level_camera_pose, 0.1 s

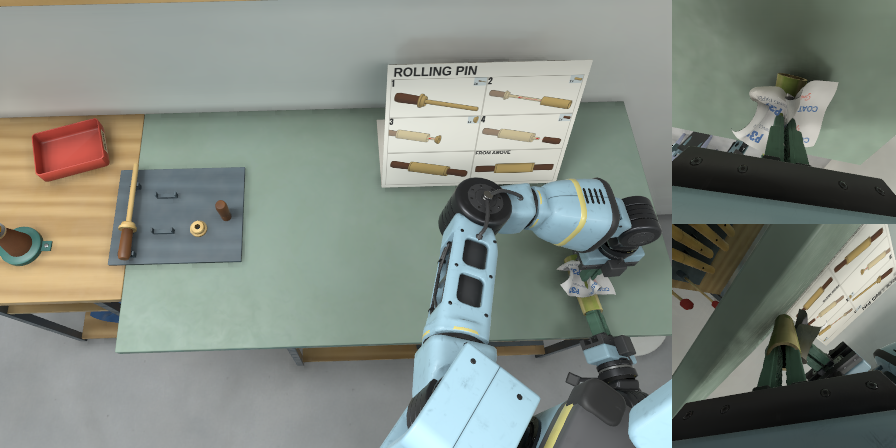R 543 1056 230, -8 19 98, -81 -59 5, 7. L 538 1035 296, 3 98 -19, 100 -1 8, 3. Base. Camera 1097, 0 93 37, 100 0 0
R636764308492519598419441505007 L635759324503598481600499508003 B500500500

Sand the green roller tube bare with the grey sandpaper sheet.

R636764308492519598421439505022 L635757312502598481600499508006
